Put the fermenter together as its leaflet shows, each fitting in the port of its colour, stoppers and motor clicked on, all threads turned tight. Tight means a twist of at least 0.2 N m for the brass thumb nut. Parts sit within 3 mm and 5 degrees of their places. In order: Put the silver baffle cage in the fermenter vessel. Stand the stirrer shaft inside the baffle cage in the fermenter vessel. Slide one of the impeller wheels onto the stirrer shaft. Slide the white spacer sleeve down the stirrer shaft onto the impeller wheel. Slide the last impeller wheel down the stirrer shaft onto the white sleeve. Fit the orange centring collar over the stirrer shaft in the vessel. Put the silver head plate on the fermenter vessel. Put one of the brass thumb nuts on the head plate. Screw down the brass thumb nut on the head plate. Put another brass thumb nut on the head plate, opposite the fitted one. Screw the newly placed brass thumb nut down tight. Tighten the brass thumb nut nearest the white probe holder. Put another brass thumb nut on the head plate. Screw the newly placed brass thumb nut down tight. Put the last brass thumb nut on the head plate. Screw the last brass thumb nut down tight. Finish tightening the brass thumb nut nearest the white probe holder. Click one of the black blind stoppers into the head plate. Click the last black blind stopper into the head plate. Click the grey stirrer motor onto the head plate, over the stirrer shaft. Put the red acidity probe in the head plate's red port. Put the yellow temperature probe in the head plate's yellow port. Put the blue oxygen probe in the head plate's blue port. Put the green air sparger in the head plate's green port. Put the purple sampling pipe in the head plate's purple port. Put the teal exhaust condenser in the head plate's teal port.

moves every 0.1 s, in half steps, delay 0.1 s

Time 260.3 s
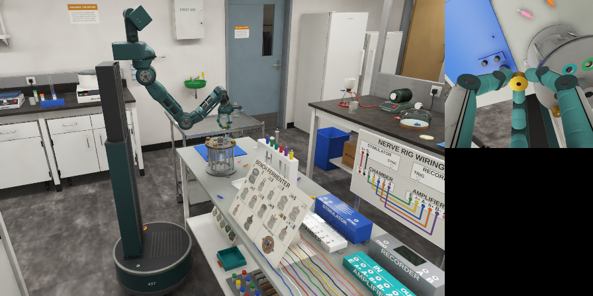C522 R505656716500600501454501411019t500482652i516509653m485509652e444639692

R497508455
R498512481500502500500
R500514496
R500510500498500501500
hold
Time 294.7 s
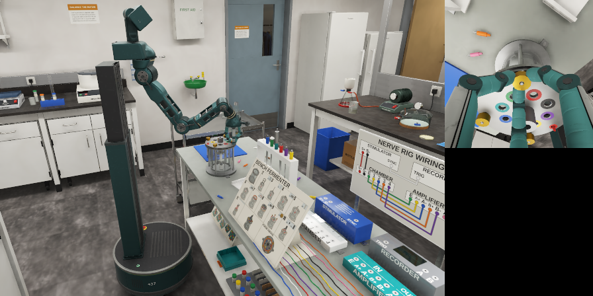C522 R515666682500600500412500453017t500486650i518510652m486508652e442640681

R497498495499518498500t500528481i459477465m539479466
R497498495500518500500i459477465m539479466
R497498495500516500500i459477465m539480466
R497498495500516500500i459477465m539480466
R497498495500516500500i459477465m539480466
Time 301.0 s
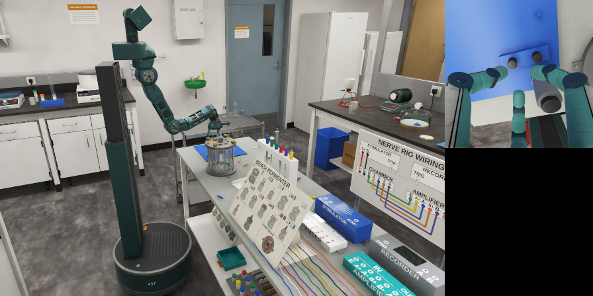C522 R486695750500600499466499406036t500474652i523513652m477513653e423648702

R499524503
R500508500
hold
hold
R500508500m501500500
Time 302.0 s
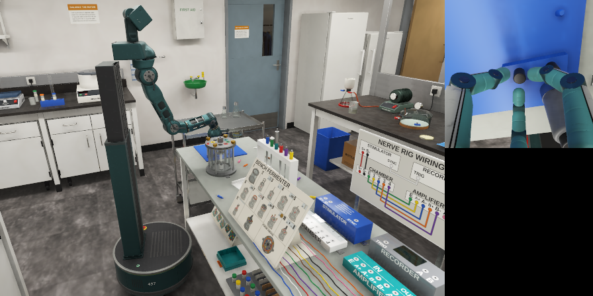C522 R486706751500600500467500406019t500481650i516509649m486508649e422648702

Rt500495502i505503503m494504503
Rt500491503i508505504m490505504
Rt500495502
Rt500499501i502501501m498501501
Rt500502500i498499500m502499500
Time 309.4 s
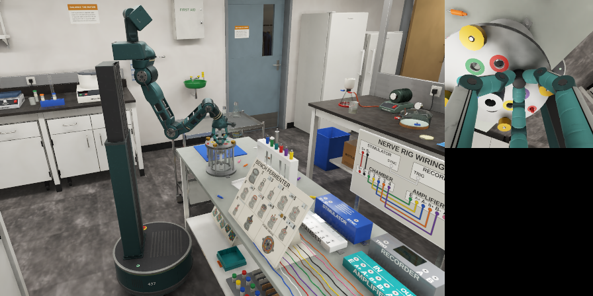C522 R496666678500600499413500450012t500486651i513507652m488507651e428647680

hold
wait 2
R500498500t500523487i470483478m529484478
R500494500t500507497i490494495m509495495
R502492499t500499500i501500500m499500500
R502492499
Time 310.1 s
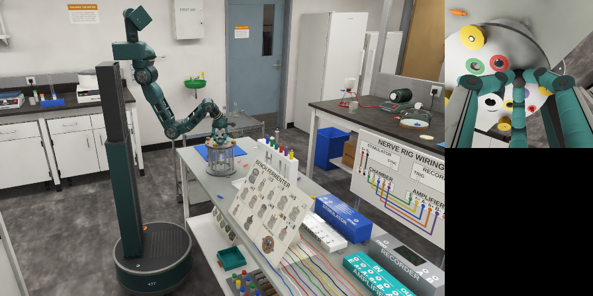C522 R496665677500600499413500450015t500484652i514508653m487508652e429647680

Rt500499499i501501499m499500499
Rt500498499i501501499m500500499
Rt500497499i502501499m499501499
Rt500498500
Rt500500501
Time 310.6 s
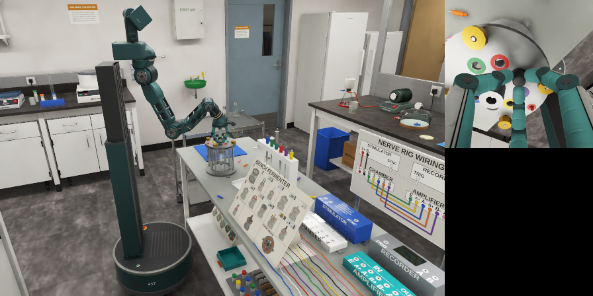C522 R496665677500600499413500450021t500481651i516509651m484509651e429647680

Rt500501500
R500496500
R500482500t500499500i501501500m499501500
R499468503t500498501i502501501m498501501
R500464513500498500500t500497501m498501501
R498468529m498501501
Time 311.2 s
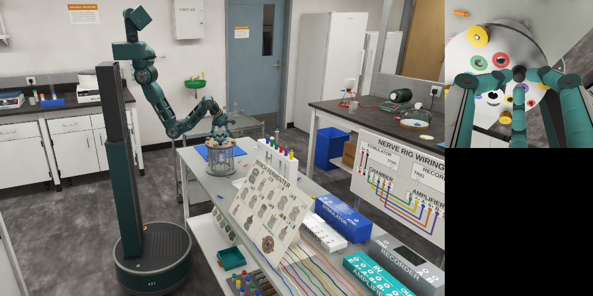C522 R496660678501600499413500450023t500481651i518510652m483510652e432646680

R493478556500496500500t500498501
R492488581500492500500
R491496597501492502500
R490504604503492501500
R490514604502492499500
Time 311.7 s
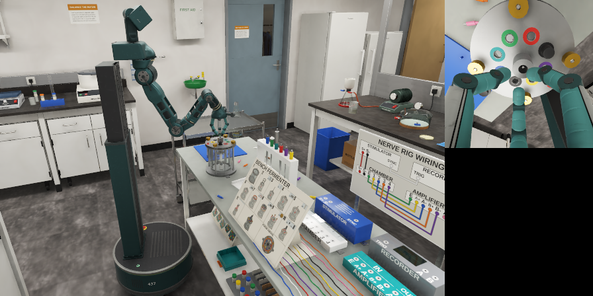C522 R494656697500600499416500446026t500478652i518511652m482511652e433646688

R491522602500492500500
R491528597501492502500
R492536595503492501500
R491546588502494499500
R492558581502496499500
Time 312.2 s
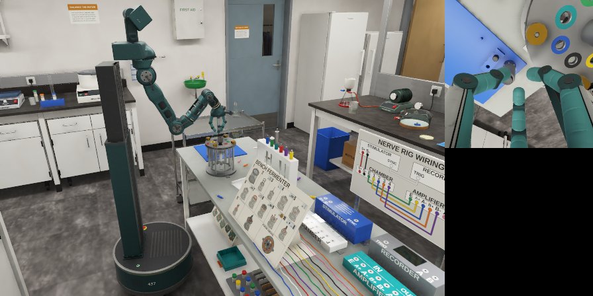C522 R492663723500600500420500440026t500478653i518511652m482511652e428647698

R493572570502496499500
R495580555
R496580539502498499500
R499578525
R499582512
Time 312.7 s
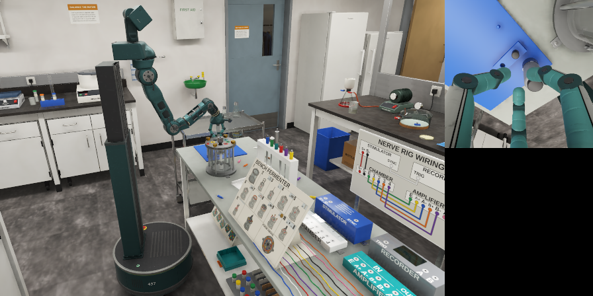C522 R490683739500600500422500437026t500478653i518511652m482511652e421649700

R499584503
R499566498
R499544498
R502520499
hold
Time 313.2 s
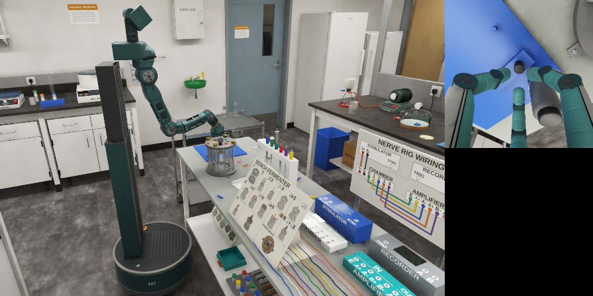C522 R490700740500600500422500437026t500478653i518511652m482511652e418650698

hold
R499502498m499501500
R500508500t500498500i502501500m498501500
R500518500m498501500
R500526500i502501500
R500530500
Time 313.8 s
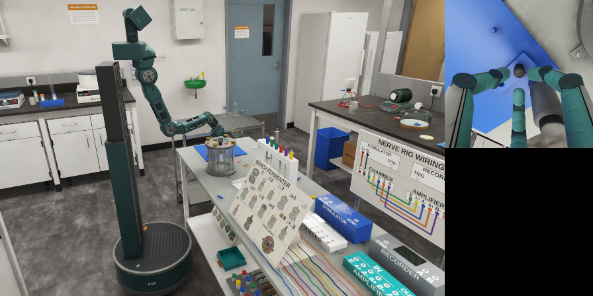C522 R490703740500600500422500437030t500477653i520511652m480511652e418650698

R500526500
R500518500
hold
hold
R500500500
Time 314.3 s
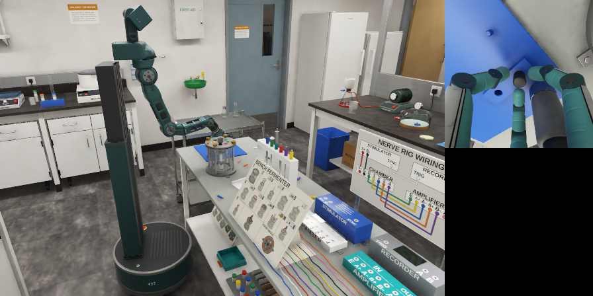C522 R490707740500600500422500437031t500476653i520512652m480512652e418650698

hold
Rt500503500i498499500m502499500
Rt500505500i496498500m504498500
Rt500505500
Rt500505500i496498500m504498500
Rt500505500i496498500m504498500
Rt500505500i496498500m504498500
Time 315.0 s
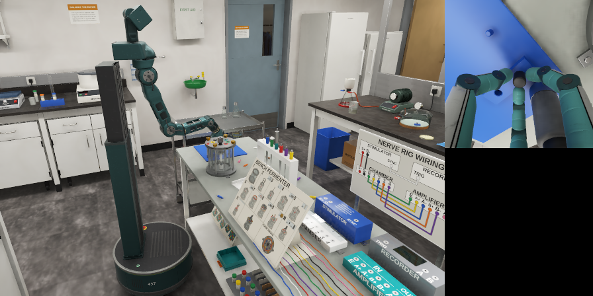C522 R490707740500600500422500437020t500483653i516509652m484509652e418650698

Rt500505500i496498500m504498500
Rt500506497i493496496m507496496
Rt500519489i477487484m523487484
Rt500529479i464479469m536480469
R500498500t500532476i461478464m538478464
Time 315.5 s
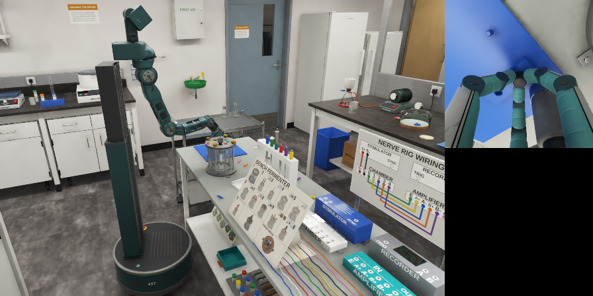C522 R490707740500600500422500437013t500487652i514508652m487508652e418650698

R499484498t500531478
R499464498
R500442500
R501426497m538479465
R500418487
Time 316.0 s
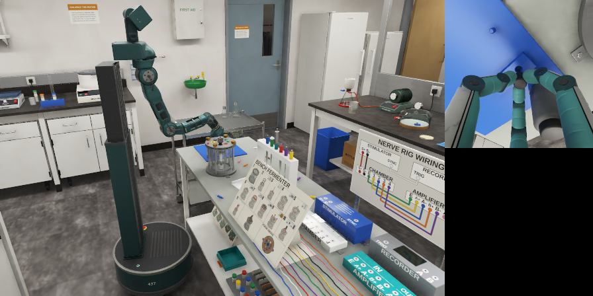C522 R490698740500600501422501437011t500488651i513508651m487507651e418650698

R499414474498502501500
R498414463498504501500
R498412454501504502500
R498416444501506502500
R496422435498506501500
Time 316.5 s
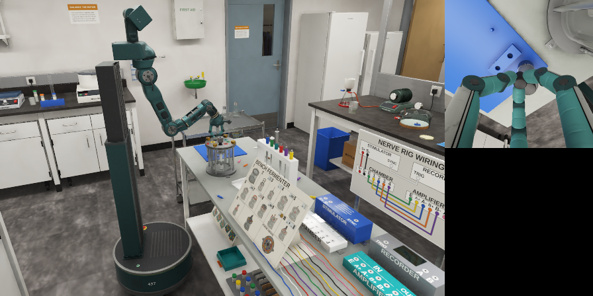C522 R490675731501600501420501439011t500488651i513508651m487507651e422649697

R497430428498508501500
R496434422499508503500
R496442418499510503500
R497448415498510501500
R496462418498510501500
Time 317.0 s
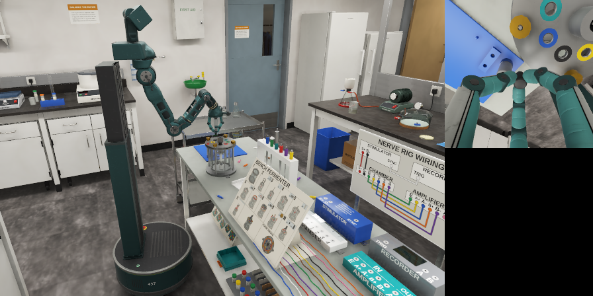C522 R489658711500600501416501446011t500488651i513508651m487507651e429647692

R497478428498510501500
R497502451499508503500
R499522474
R500534491500502500500
R499534498
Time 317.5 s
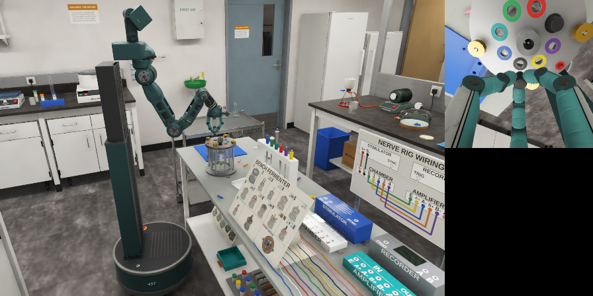C522 R488657697499600500413500451011t500488651i513508651m487507651e427648687

R498522501
hold
hold
hold
R501508502t500529479i461479464m538479465
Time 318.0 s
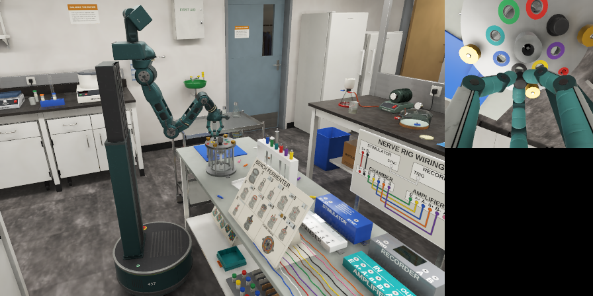C522 R488661697500600500412500452011t500488651i513508651m487507651e425649687

R503514501i461479464m538480465
R501518502i461479464m538480465
R500516500i461479464m538480465
R500518500i461479464m538480465
R500520500i461479464m538480465
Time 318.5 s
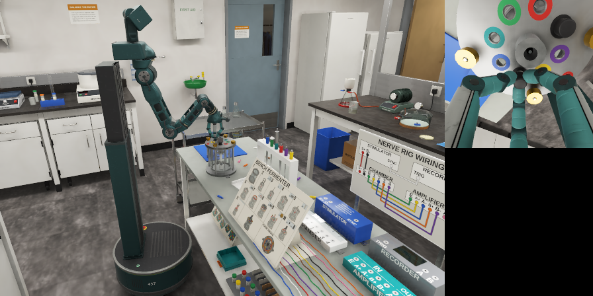C522 R488665697500600500412500452011t500488651i513508651m487507651e422650687

R500520500i461479464m538480465
R500524500i461479465m538480466
R500530500i462480465m538480466
R500532500499500503500t500530478i463478466
R500532500
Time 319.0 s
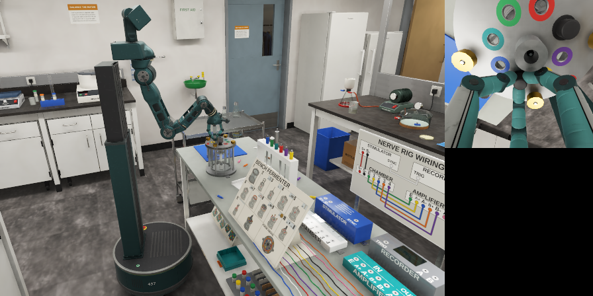C522 R488666697502600500412502452011t500488650i513508650m487507650e421650687

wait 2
R500530500
R500522500
R500514500
R500504500
R500496500
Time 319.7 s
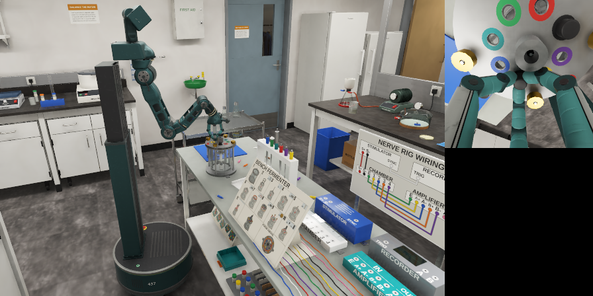C522 R488666697501600500412500452011t500488650i513508651m487507650e422650687

R500494500
R500492500
hold
R500492500
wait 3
R498500501
hold
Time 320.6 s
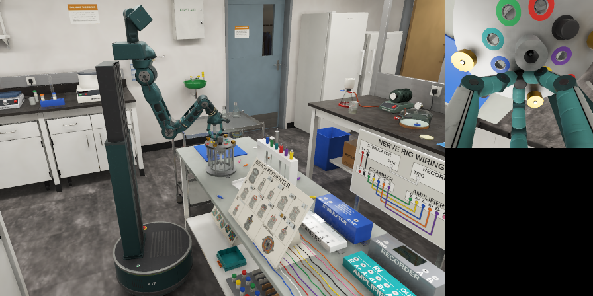C522 R488666697500600500412500452011t500488650i513508651m487507651e422650687

hold
hold
R500500500
hold
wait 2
R500498500t500522486i471483478m529483478
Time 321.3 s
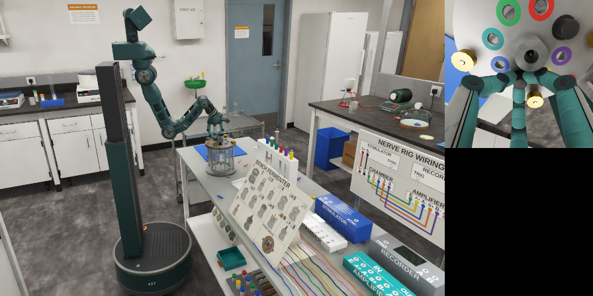C522 R488666697500600500412500452011t500488650i513508651m487507651e422650687

R500494500t500507497i491495496m509495496
R500492500t500499500i500500501m500500501
Rt500499500i501500500m499500500
R500494500t500499499i501500499m499500499
Rt500498499i501501498m499500498
Rt500498499i502501499m499501499
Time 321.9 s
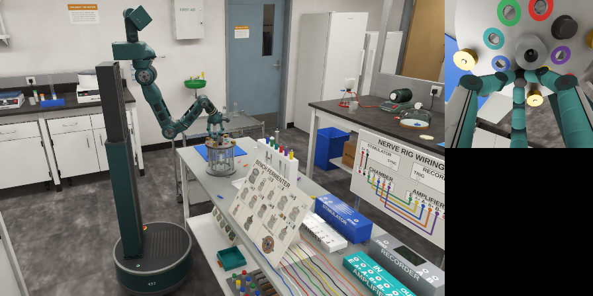C522 R488665697500600500412500452017t500485651i516509652m485509652e422650687

Rt500498500
Ri501500500
Rt500498501m499501500
R500496500t500496501i501501501m498501501
R500478500t500496501
R500460500t500497501
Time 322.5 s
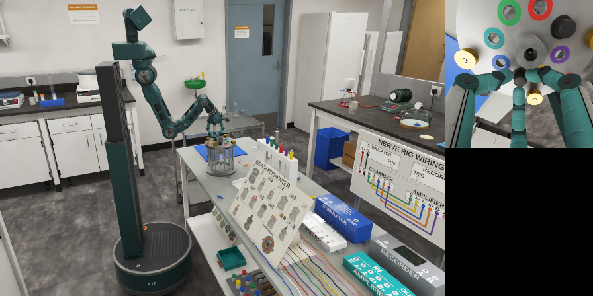C522 R488663697500600500412500452024t500480652i518510652m482510652e424649687

R500456500
R500464500m499501500
R500480500
Ri501500500
R500498500
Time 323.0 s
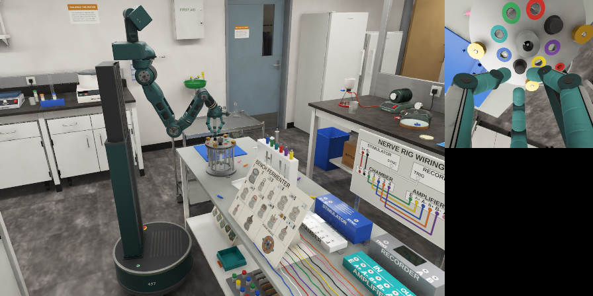C522 R488655697500600500412500452026t500479652i518510652m481511652e429647688

hold
R499498498t500496500i504502500m497502500
R498496486500504500500t500490500i508505500m492505500
R495492465500512500500t500485500i513507500m488507500
R490492436500520500500t500486500i513507500m487507500
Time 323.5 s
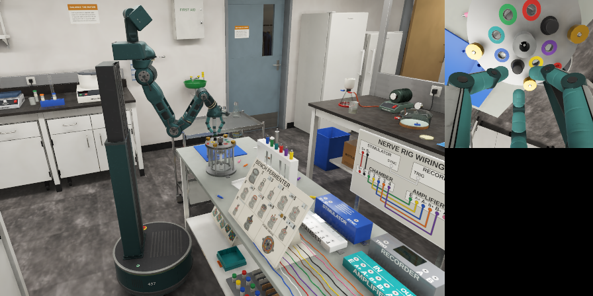C522 R488654694500600500411500455043t500470652i525515652m475515652e429647686

R488494413500528500500
R486494400500532500500
R484494397500534500500
R484494395498534501500
R484494395498534501500
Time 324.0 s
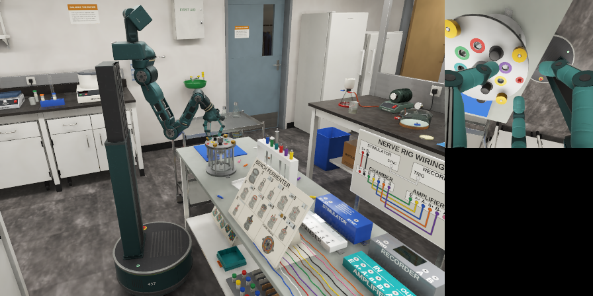C522 R484653668500600501402501482062t500461652i534520652m466520652e428647677

R484494395498534501500
R484494395498534501500
R484494395498532501500
R486494396498532501500
R484494397498530501500
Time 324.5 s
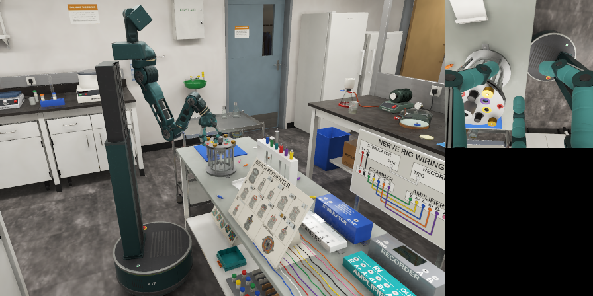C522 R480651640500600501401500513062t500461652i534520652m466520652e428645665

R484494397498528501500
R484494395497528499500
R484494395497526499500
R484494395498524501500
R484494397500524500500
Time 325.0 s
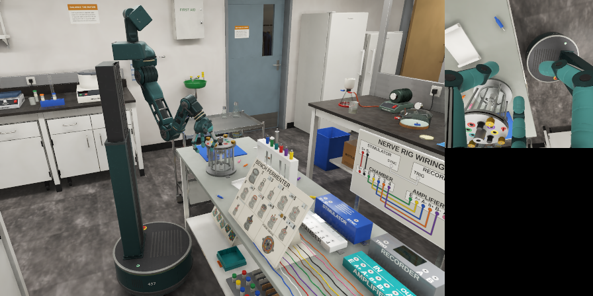C522 R475650612500600500407500537062t500461652i534520652m466520652e428640652

R484494397499524498500
R484494397497522499500
R484494397498520501500
R484494397498518501500
R484494397497518499500
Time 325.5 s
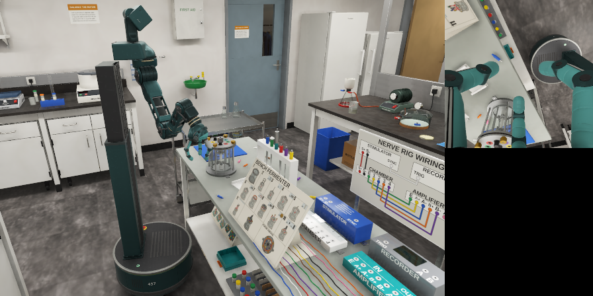C522 R471648584500600501416499555062t500461652i534520652m466520652e428630637

R485494399497516499500
R488494408497514499500
R488496424497512499500
R491502449
R498508472498504501500
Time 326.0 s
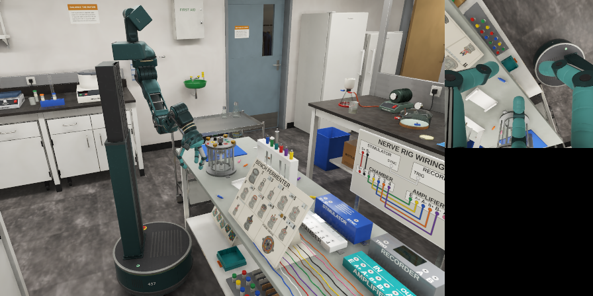C522 R467647562500600500423500564062t500461652i534520652m466520652e427620626

hold
R502500499
R501500502499500498500
hold
hold
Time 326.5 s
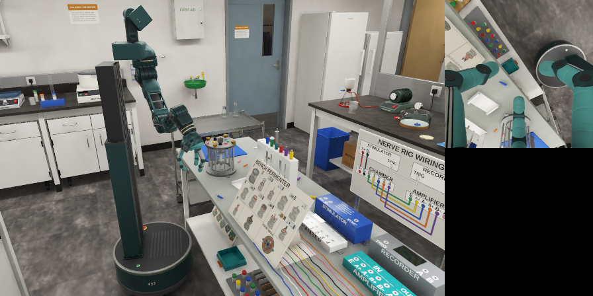C522 R468648561500600500424500565062t500461652i534520652m466520652e427619625

hold
B500500504
B500500510
B500500518
B500500525
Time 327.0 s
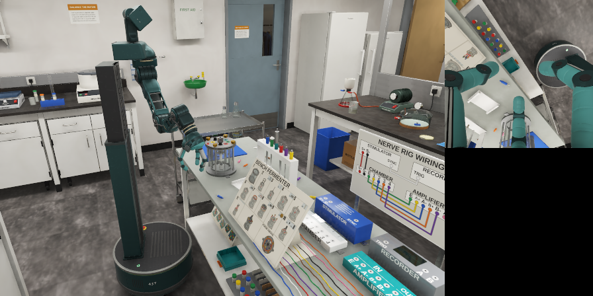C522 R471648563500600500422500563062t500461652i534520652m466520652e429619627

B500500531
B500500538
R501500502 B500500544
B500500550
B500500555
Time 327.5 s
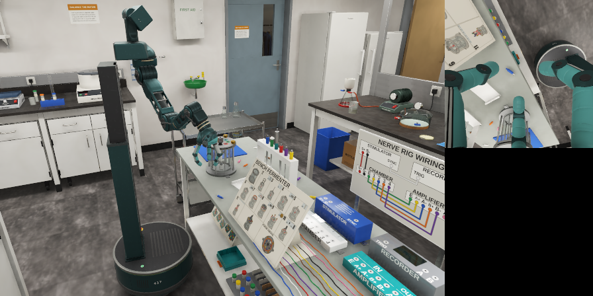C522 R487648578500600500414500551062t500461652i534520652m466520652e436619635

R501498502 B500500561
B500500565
R501500502500498500500 B500500570
R501500502 B500500573
B500500577
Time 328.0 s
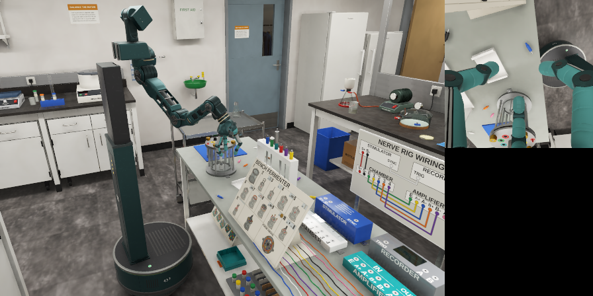C522 R510648609500600500404500528062t500461652i534520652m466520652e447619651

B500500580
B500500583
B500500584
B500500586
B500500587
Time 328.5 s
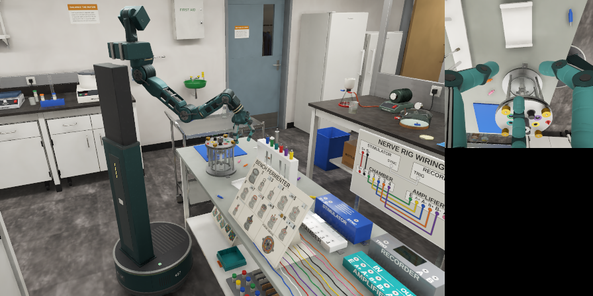C522 R527648653500600500400500497062t500461652i534520652m466520652e453619674

B500500587
B500500586
B500500585
B500500584
B500500582
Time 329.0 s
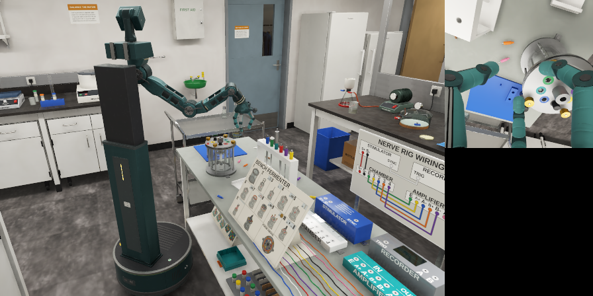C522 R529648702500600500406500466062t500461652i534520652m466520652e452619699

B500500579
B500500575
B500500572
B500500568
B500500564
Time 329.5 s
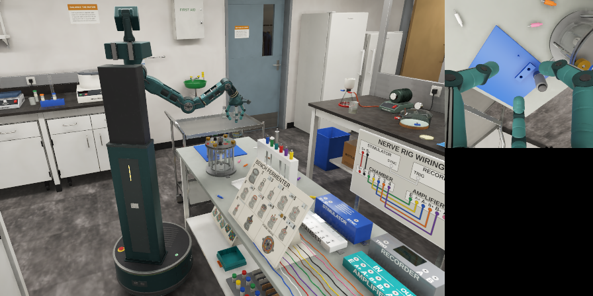C522 R518648743500600500419500442062t500461652i534520652m466520652e445619719

B500500558
B500500552
R501500497 B500500547
B500500541
B500500535
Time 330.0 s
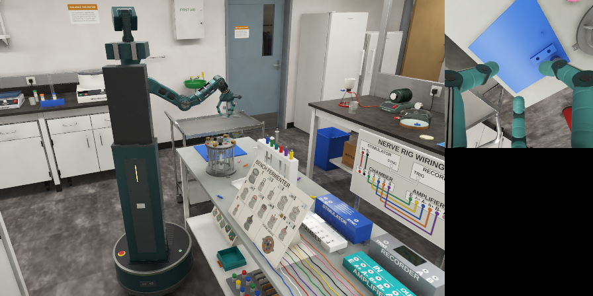C522 R504648768500600500431500428062t500461652i534520652m466520652e438619731

B500500527
B500500521
B500500514
R501500497500502500500 B500500508
B497500504
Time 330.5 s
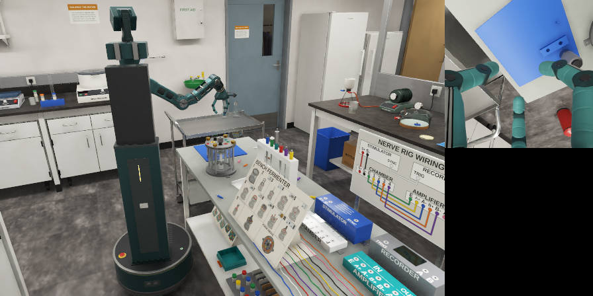C522 R498648777500600500436500423062t500461652i534520652m466520652e434619736

B490500507
B480500514
B470499522
R499496494 B460499529
B452499535
